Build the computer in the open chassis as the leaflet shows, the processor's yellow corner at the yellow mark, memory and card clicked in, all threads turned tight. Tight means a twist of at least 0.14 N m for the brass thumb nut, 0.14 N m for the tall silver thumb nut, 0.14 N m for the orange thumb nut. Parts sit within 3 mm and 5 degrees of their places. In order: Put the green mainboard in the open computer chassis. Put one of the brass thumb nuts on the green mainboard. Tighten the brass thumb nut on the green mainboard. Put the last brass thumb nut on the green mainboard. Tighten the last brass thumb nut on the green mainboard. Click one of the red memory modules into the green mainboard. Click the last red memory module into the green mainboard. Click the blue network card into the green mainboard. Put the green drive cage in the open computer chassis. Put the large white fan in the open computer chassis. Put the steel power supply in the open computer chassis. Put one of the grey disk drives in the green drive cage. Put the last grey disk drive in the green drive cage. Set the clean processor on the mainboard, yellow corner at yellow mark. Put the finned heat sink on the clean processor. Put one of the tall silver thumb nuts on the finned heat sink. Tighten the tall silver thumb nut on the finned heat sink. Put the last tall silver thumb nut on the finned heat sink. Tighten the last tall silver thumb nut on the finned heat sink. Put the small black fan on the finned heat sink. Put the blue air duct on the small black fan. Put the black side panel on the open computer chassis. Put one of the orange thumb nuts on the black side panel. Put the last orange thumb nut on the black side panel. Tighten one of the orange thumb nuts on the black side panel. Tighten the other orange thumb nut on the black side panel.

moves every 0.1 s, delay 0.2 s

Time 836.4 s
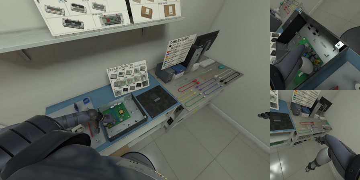C551 R629591279500600500536500593096t515488623i521606624m504606625r487607622l472604602e627552177 L449689317483598488418480446023t515473624i524435625m506435625r491460562l479461555e383603261

L496500500501447502500m500499500r500500502l500500502
L498501500501469502500
L499501500
hold
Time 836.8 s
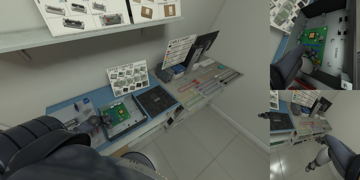C551 R629591279500600500536500593096t515488623i521606624m504606625r487607622l472604602e627552177 L448689317497598480482480404024t515472624i524434625m506434625r490460565l478461559e401618238

hold
hold
Lt500498500i500502500m500501500
L501499500t500495500i500505500m500504500
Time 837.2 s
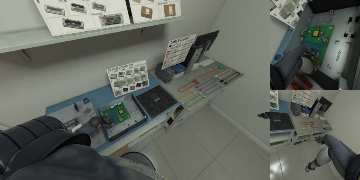C551 R629591279500600500536500593096t515488623i521606624m504606625r487607622l472604602e627552176 L448689317497598480485480403024t515472624i524434625m506434625r490460565l478461559e402619237

Lt500495500
L500500501500504500500t500495500i500505500m500504500
L501500501500525500500t500498499i500501500m500499500
L503501500500548500500t501489497i499504499m500503499r500500499l501500499
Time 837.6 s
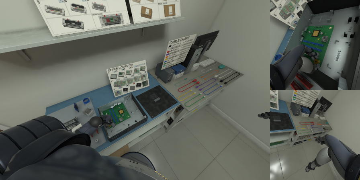C551 R629591279500600500536500593096t515488623i521606624m504606625r487607622l472604602e627552177 L448689317496598480484480403017t515470625i524438625m506437625r490460565l478461559e401618238

L502501500499558500500t502478491i498509496m499508496r500500497l501500497
L501500500499559500500t503468486i498514494m499514494
L500499501500557499500t502467484i498513494m499514493r500500497l501500497e479460567
L500498501500554499500t501465482i498513495m500515493r500500497l501499498
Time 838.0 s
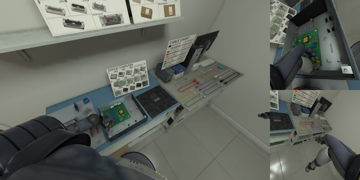C551 R629591279500600500536500593096t515488623i521606624m504606625r487607622l472604602e627552177 L449690316483598486426478436010t518466624i523443624m506439624r490460564l479461558e383602265

L500498501500553499500t498468483i497512495l501499498
L500499501500553499500t496470485i497511495m500513494r500500497l500500498e508499528
L500499500500556499500t494474488i498510496m499511495l500500498
L500499500499559499500t492478490i499508497m499509496r500499497l500500498
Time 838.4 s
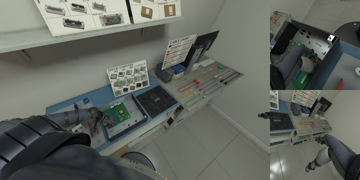C551 R629591279500600500536500593096t515488623i521606624m504606625r487607622l472604602e627552177 L448690316479598502403478509006t522463623i523444624m507440624r490460560l479460555e382595282

L501499501499560500500t491481492i499507498m500507497l500499498
L501499500500560500500t491484493i498505498m500506497
L502499500500547500500t491486494i499504498r499499499l500499499
L503499500499523500500t491487495i499503499l500499499
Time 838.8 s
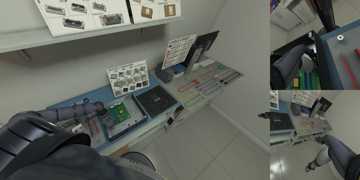C551 R629591279500600500536500593096t515488623i521606624m504606625r487607622l472604602e627552177 L448690316488598517444479580008t520464623i524443624m506439624r491459557l479460552e389599290

L504499500t493484494i499504499m500509497r499499499
L504499500500501500500t494478491i498507498m500511496r500499499
Lt495477490i499507497m500511495r500498499
L505499500t495477490i499508497m500513495
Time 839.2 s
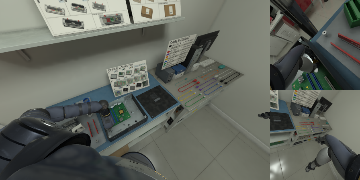C551 R629591279500600500536500593096t515488623i521606624m504606625r487607622l472604602e627552177 L447689316494598520471479594009t517465624i523444624m506439624r490458556l478459551e391600292

Lt497488496i499504499m500507498r499500500
Lt500501500i499499500m500500501r500501500
L505499500500487499500t500501500i499498500m500498500
L506500501501463499500t499502500i500497500m500497500
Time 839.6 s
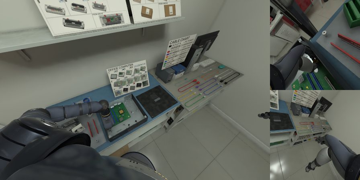C551 R629591279500600500536500593096t515488623i521606624m504606625r487607622l472604602e627552177 L447689316494598520472479594009t517465624i523444624m506438625r490457556l478459551e391600292

L506500502501446500500t498503499i500496500m500496499
L505499502500440500500t498503500m500497500
L503499503500441499500i500498500m499500500
L501500503501444499500t499500500m500501500
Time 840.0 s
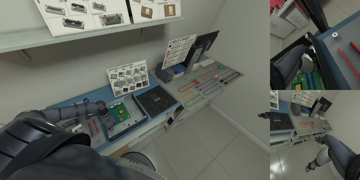C551 R629591279500600500536500593096t515488623i521606624m504606625r487607622l472604602e627552177 L448690316483598513425479563017t518469624i523440624m506435624r490458556l478459551e385597287

L500500502501445500500e490501468
L500500501500447500500e495512458
L500500500500447500500e502521450
L500500501501445500500t501498499
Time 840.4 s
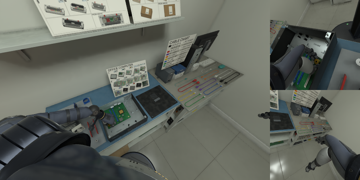C551 R629591279500600500536500593096t515488623i521606624m504606625r487607622l472604602e627552176 L448690317479598496403479486020t516471624i523438624m506435624r490458556l478459551e381597274

L499500501501442501500e530542428
L497500502501440501500
L496500501500443501500t501498500
L498500500500464501500t501498500
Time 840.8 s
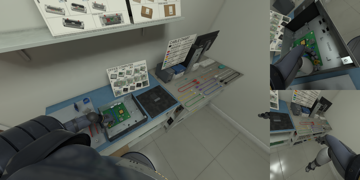C551 R629591279500600500536500593096t515488623i521606624m504606625r487607622l472604602e627552177 L449689317489598482445479419019t516471623i523438624m506435624r490458556l478459551e393613246

L499500500500487502500
L499501501
hold
Lt500499500
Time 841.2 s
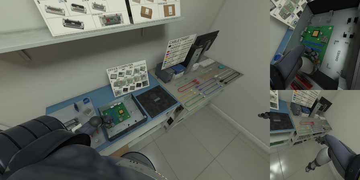C551 R629591279500600500536500593096t515488623i521606624m504606625r487607622l472604602e627552177 L448689317497598480485479403018t517470624i523438624m506435624r490458556l478459551e403619237

hold
Lt497502501i500501501m501503501r500502510l501502509
L500500500
Li500502501m500503501
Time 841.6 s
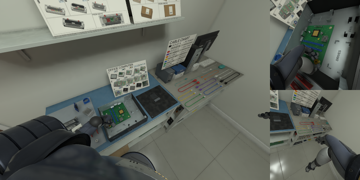C551 R629591279500600500536500593096t515488623i521606624m504606625r487607622l472604602e627552177 L448689317496598480485479403019t518470624i523438624m506435624r490458556l478459551e403620237

Lt500492498i500502499m500502499l500500502
L500500500500513500500t502475492i499510496m499510495r500500498l500500498
L502500499500537500500t504463484i497517493m499516492r500500497
L503500500500554499500t505462481i497519492m499517491r500500497l501500497
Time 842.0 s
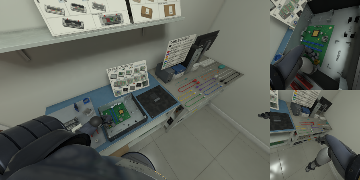C551 R629591279500600500536500593096t515488623i521606624m504606625r487607622l472604602e627552177 L448689317496598479483479404015t515469624i524440625m506439625r490460566l479461560e401618239

L503500500500560499500r500500497l501500497
L502499500500558499500t504464482m500515493r500500497e469456573
L502499499499555499500t503467484i496513494m499513494r500500497l500500498
L502499499499553500500t502472488i496510496m499510496r500500497l500500498e498480547
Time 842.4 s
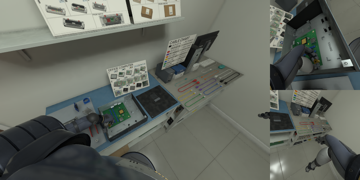C551 R629591279500600500536500593096t515488623i521606624m504606625r487607622l472604602e628552177 L449690317482598489420479444009t516466624i525443624m506442623r490460562l479461556e383600267

L501499498500553500500t501477491i497508497m499507497l500500498
L501500499500554499500t499482494i499507498m501505498r500499497l500499498
L500500499499557499500t498485494i499506498m501504498l500499498
L500500498499559499500t498486495i499507498
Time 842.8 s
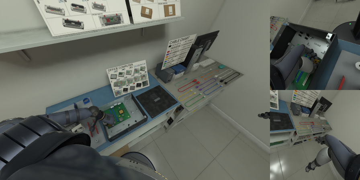C551 R629591279500600500536500593096t515488623i521606624m504606625r487607622l472604602e627552177 L448690317479598505404478519010t517466624i523441625m505442624r490460559l479461553e383596283

L500500498499560500500t498487496r499499499l500499499
L500500498500557500500t499482494i498509497m500507497
L500500499500536500500t499478491i498511496m499509496r500498499l500499499
L500500500499513501500i498510496
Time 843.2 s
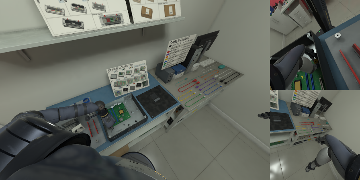C551 R629591279500600500536500593096t515488623i521606624m504606625r487607622l472604602e627552177 L448690316490598518452479585011t516467624i524441625m506441624r490459557l478459552e389600291

Lt499479492m500508497
hold
Lt500484494i498507497m500507497
Lt500494498i499502499m499502499
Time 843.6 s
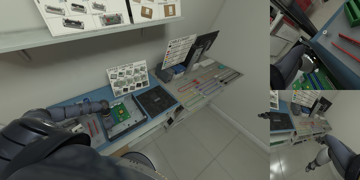C551 R629591279500600500536500593096t515488623i521606624m504606625r487607622l472604602e627552177 L448690316494598519472480594010t516466624i524442624m506441624r490457556l478458551e391601292

L501500499501497500500t500501500i500499500m499499500
L502500500501478500500t500502500i500498500m500498500
L502500501500459500500t500502500i500497500m500496500
L502500501500450499500t500502500i500497500
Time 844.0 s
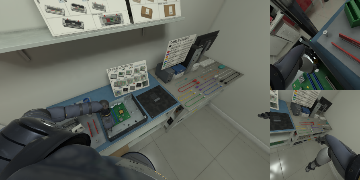C551 R629591279500600500536500593096t515488623i521606624m504606625r487607622l472604602e627552177 L448690316493598520466479592014t516469624i524440625m505440624r490457556l478458551e390600291

L501499501500448500500i500498500
L501499501500448500500e485491480
L500500502501448500500
L500500502501449500500t500501500i500499500m500499500r500501504l500501503
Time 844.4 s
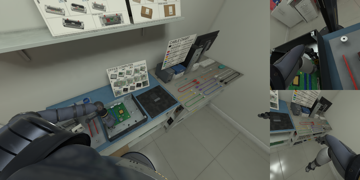C551 R629591279500600500536500593096t515488623i521606624m504606625r487607622l472604602e627552177 L448689317481598509413479544019t516471624i524437625m505437624r490457556l478458551e384596284

L500500502501452500500
L500500501501469499500r500501504l500501503
L499500500501488499500i500499501m501499501l501501502
Lt500501500m501499501r500500502l501501503
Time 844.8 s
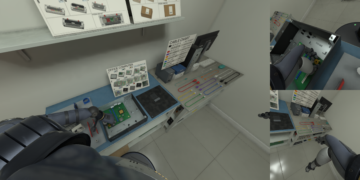C551 R629591279500600500536500593096t515488623i521606624m504606625r487607622l472604602e627552177 L448689317480598495405479476021t515472624i524436625m505436624r490458559l478459554e380595276

Li500499500r500500502l501501504
Lm500499500
Li500499500m500499500r500500502
L500500499l500500502
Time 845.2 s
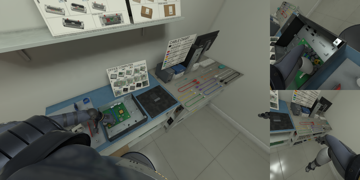C551 R629591279500600500536500593096t515488623i521606624m504606625r487607622l472604602e627552177 L448689317481598495406480471023t515472624i524435625m506435625r490459562l479461557e380595275

Lr499500502
hold
Lr500501501
Lr500501501
hold
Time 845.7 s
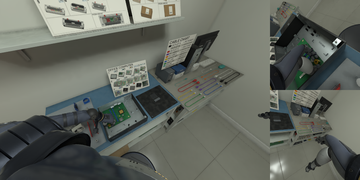C551 R629591279500600500536500593096t515488623i521606624m504606625r487607622l472604602e627552177 L448689317481598495406480472024t515472624i524434625m506434625r490460565l479461560e380595275

Lt500496500i500505500m500505500r500500501
L499500500499500501500r500500501
Li500505500m500505500
L500500500500500500500t500497500i500503500m500503500
L501500500500510500500t500501500i499501500m501500500e501499504
L500500499500530500500t501487496i498507497m500506497r500500499l500500499
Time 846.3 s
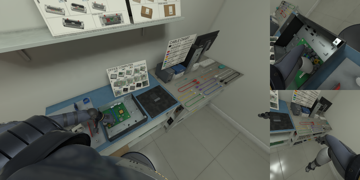C551 R629591279500600500536500593096t515488623i521606624m504606625r487607622l472604602e627552177 L448689317480598494406479472016t515469624i524438626m506439625r490460566l479461560e380595275

L500500498500546500500t503473489i497514495m499512494r500500497l500500497
L499500499500552500500t504465483i497518492m499517491l501500497
L499499499499552500500t503465482m499517491r500500497
L499499498499552500500t503466483i497519492r500500497l501499497
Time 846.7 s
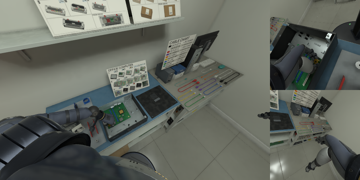C551 R629592279500600500536500593096t515488623i521606624m504606625r487607622l472604602e627552177 L448690316479598504404479519011t516467623i523441625m506440624r490460564l478461558e383595284

L499499498500553500500t502468485i497518493m500516493
L499499498500553500500t502471486i497516493m501513494r500500497
L499499499500542500500t501476490i498512495m501509496r500499497l500500498
L499499499500522501500t499483494i499508497m500506497l500500498
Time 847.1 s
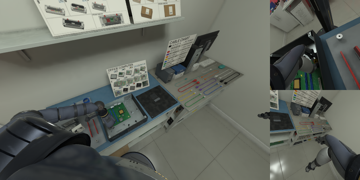C551 R629591279500600500536500593096t515488623i521606624m504606625r487607622l472604602e627552176 L448690316489598518446479582010t516466623i524441625m506442624r490460561l479460555e389599291

Lt499488496i499506498m500504498r500499497l500500498
Lt499490497m500504499l500499498
Lt499490497i498505499m500504499r500499498
Lt500494498i499503499m500502499r500499500
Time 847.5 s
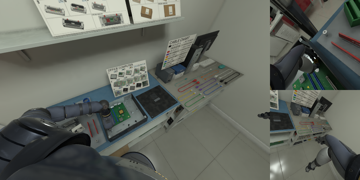C551 R629592279500600500536500593096t515488623i521606624m504606625r487607622l472604602e627552177 L448690316494598520472479594011t515467624i524441625m506441624r490459557l479460552e391600293

Lt500499500i500501500m500500499r500500501l500501501
L500500500500490500500t500501500i501499500m500499500
L501500500500470500500t500502500i501497500m500497500
L501500501500454500500t500503499i500496499m500496500
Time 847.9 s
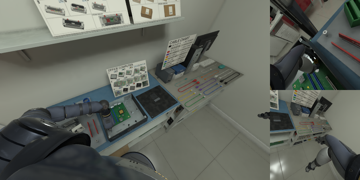C551 R629592279500600500536500593096t515488623i521606624m504606625r487607622l472604602e627552177 L448690316493598520467479592014t515469624i524440625m506440624r490458557l478460552e390600292

L501500501500448500500t501503500i500496500m500496500
L501500502501448499500m500498500e485492480
L501500502501448499500t500502500i500498500m500499500r500501503l501501503
L501499502501448500500t500501500m500499500r500503503
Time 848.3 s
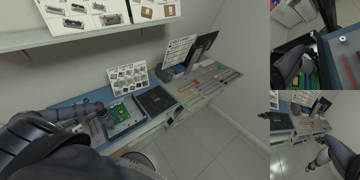C551 R629591279500600500536500593096t515488623i521606624m504606625r487607622l472604602e627552177 L448690317481598510414479546022t516472624i525436625m506435624r490459558l478460552e385596285

L501499502501449500500i499499500r500501506
L501500502500458499500m500499501l500500502
L500500500500477499500
L500500500r500500502l500500502
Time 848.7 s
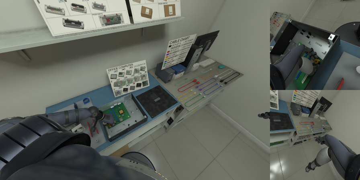C551 R629591279500600500536500593096t515488623i521606624m504606625r487607622l472604602e627552177 L448689317480598495405479478024t515473624i524434625m506434625r490460563l479461556e380594277

hold
Lt500500501l500500502
Lt500497501i500504501m500505500r500500501l500500502
Lt500496500i500504500
Lt500494500i500505500m501505500
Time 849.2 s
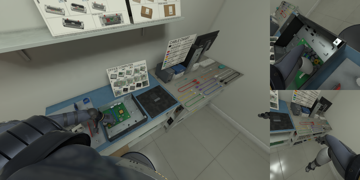C551 R629591279500600500536500593096t515488623i521606624m504606625r487607622l472604602e627552177 L448689317480598494406479472024t515473624i524434625m506434625r490460565l478461558e380595276

Lt500496499m500501499
L500499500500507500500t501483495i499508498m500507497r500499498l501500499
L500500499500526500500t503470487i498515494m499514493r500500497l501500497
L500500498500543500500t503467485i497516493m499516492e506499521
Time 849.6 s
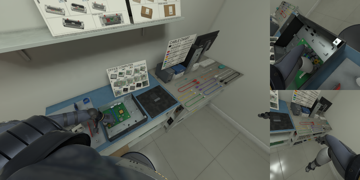C551 R629591279500600500536500593096t515488623i521606624m504606625r487607622l472604602e627552177 L448689317480598494406479473015t516469625i524439626m506439625r490460566l478461559e380594277

L501499498500551500500t502475490i498513495m500512495r500500497l501500497
L500499498500553500500t501478492i498511496m500510496r500500497l501499498
L500499498500553500500t501481493i498509497m500508497l501499498
L499499498500552500500t501482493m500507497r499500497l500500498
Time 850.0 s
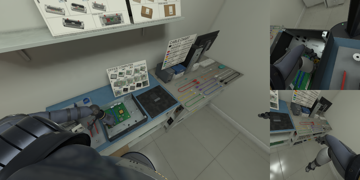C551 R629591279500600500536500593096t515488623i521606624m504606625r487607622l472604602e627552176 L448689316480598508408479534011t516466624i524441625m506441624r491460562l479461556e384595285

L498499498500552500500t500485495i498507498m500506498l500500498
L498500498500546500500t498489496i499506498m500504498r500499497l500500498
L499500499500526501500t497490497r500499498l500499498
L499499500500508501500t496489496
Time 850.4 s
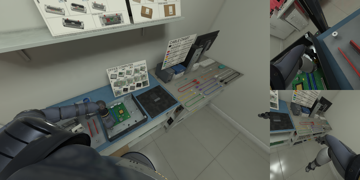C551 R629591279500600500536500593096t515488623i521606624m504606625r487607622l472604602e627552177 L448689316492598519458479588012t518467624i523440625m506441625r490460559l479460553e390599292

Lt495485495i499508497m500505498r499499499l500499499
Lt496480493i499510497m500507497l500499499
L500500500t497478491i498511496m500509496r500499499
Lt497480493i498510497m500508497
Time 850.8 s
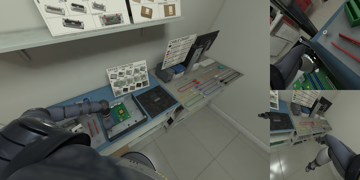C551 R629591279500600500536500593096t515488623i521606624m504606625r487607622l472604602e627552177 L448689316494598520472479594012t518467624i524440625m506441625r490459557l479459552e390600293

Lt498491498i499504499m500504499
Lt500501500i500499500m500499500
L501500500500485500500t500502500i500498500m500498500r500500501
L502500501500464500500t500503500i500497500m500497500
L501500501500451500500t499503500i500496500m500496500
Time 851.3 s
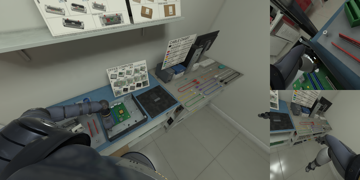C551 R629591279500600500536500593096t515488623i521606624m504606625r487607622l472604602e627552177 L448689316492598519463479591015t519469625i524439625m506439625r490458556l478459551e390599292

L501500501500448500500
L501500502500448500500t499502500m500497500r500501502l500501501
L501500502501448500500t498501500i500499500r500501504l500502505
L500499502501448500500t498501500i500499500l500501504
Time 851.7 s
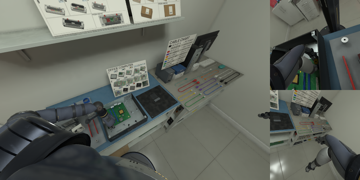C551 R629591279500600500536500593096t515488623i521606624m504606625r487607622l472604602e627552177 L448689317481598508411479541021t518471624i524435625m506435625r490459558l478459551e384596286

L501499501501450499500t498501500m501499500l500501503e491500473
L500500501501463499500r500500502l500500502
L500500500500483500500r500500502
Lt499500500r500500502l501500502
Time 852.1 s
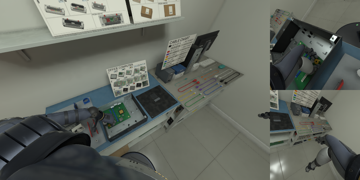C551 R629591279500600500536500593096t515488623i521606624m504606625r487607622l472604602e627552177 L448689317480598495405479475024t516472624i524434625m506434625r490460561l478461556e380595276

L500500500r500500502
Lt499499500i500501500r500500503l501500503
Lt500495500i500505500m500504500
Lt500495500
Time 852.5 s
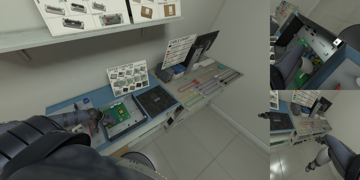C551 R629591279500600500536500593096t515488623i521606624m504606625r487607622l472604602e627552176 L448689317480598494406479472024t515472624i524434625m507434625r490460564l479461558e380595275

Lt500495500i500505500m500504500
Lt500499500i500501500m499500500
L501500500500513500500t502483494i498508497m499506497r500500499l500500498
L501500499500533500500t504470487i497515494m499513494r500500497
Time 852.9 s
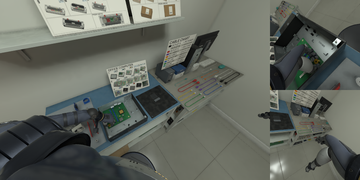C551 R629591279500600500536500593096t515488623i521606624m504606625r487607622l472604602e627552177 L448689317480598494406479472016t515469625i524438626m506438625r490460566l479461560e380595276

L500500499500546500500t504467485i497516494m499514494l500500497e507500522
L501500499500551499500t503468485i498517494r500500497
L501499498500553499500i498517493m500511495r500500497l501499498
L500499498499553500500t497471486m501509496l501499498
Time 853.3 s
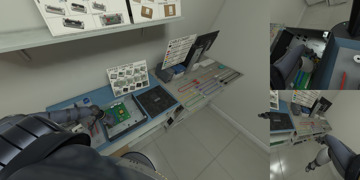C551 R629591279500600500536500593096t515488623i521606624m504606625r487607622l472604602e627552176 L448689317480598507407479530009t520465624i523439625m505443623r490460563l479460557e383595284

L500499497499553501500t495476489i497514495m501507497r500500497l501499498
L499499497500553501500t492480492i497512496m501505498l500500498
L498499497500541500500t490483493i497511496m501503498r500500497l500500498
L498499498499520500500t488486495i498510497m501500499l500500498
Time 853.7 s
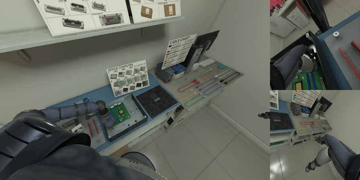C551 R629591279500600500536500593096t515488623i521606624m504606625r487607622l472604602e627552176 L448689317491598519456479587008t523464623i524438625m505444624r491460560l479459554e389599291

Lt487489496i499509497m501498499r499499498l500500498
Lt487490497i499509498m501498500l500499498
Li499510497
Lt495494498i499504499m500502500
